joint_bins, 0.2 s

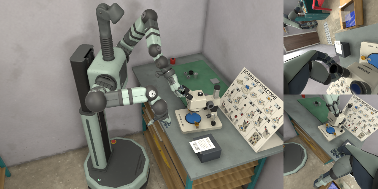R joints 162 56 27 106 63 -49 -74, 378 -307 253, -48 5 -88, 71 60 -35, 81, tips 13 -10 103, 18 89 104, 3 90 105, -11 90 102. L joints 146 2 60 112 37 5 -75, 480 -67 269, 66 25 -70, -17 97 19, 26, tips 13 -19 104, 21 -57 105, 5 -58 105, -8 -36 46. Torso joints 705. Base. Camera 527 -1217 1209, -18 75 -64, 98 20 -4

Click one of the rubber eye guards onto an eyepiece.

128 128 128 128 128 128 128 255 128 128 128 128 128 128 128 128 128 128 128 128 127 128 127 128 127 129 127 37 128 128 128 128 128 128 128 128 128 128 128 128 128 128 128 128
